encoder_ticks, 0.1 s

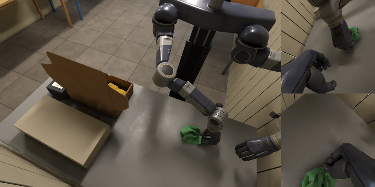R joints -24 80 -101 48 93 -63 -16, 409 200 806, -2 -41 -91, 3 91 -41, 0, tips 13 45 123, 21 49 125, 2 49 126, -13 47 122, -27 49 109. L joints 81 88 -100 85 123 -61 -66, 452 365 902, 0 0 -100, -53 85 0, 40, tips 15 -19 124, 21 -74 126, 4 -74 126, -12 -75 122, -27 -77 109. Torso joints 549. Base. Camera 858 -24 1642, -55 -21 -81, -40 92 4
1771,2955,903,2595,3104,1336,1870,0,13,45,123,21,49,125,2,49,126,-13,47,122,-27,49,109,2965,3050,913,3010,3447,1354,1299,40,15,-19,124,21,-74,126,4,-74,126,-12,-75,122,-27,-77,109,549,0,0,2048

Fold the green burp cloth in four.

1782,2951,906,2607,3100,1353,1870,0,19,74,107,19,31,116,5,39,120,-13,48,122,-28,51,109,2965,3050,913,3010,3447,1354,1299,40,15,-19,124,21,-74,126,4,-74,126,-12,-75,122,-27,-77,109,548,0,0,2048
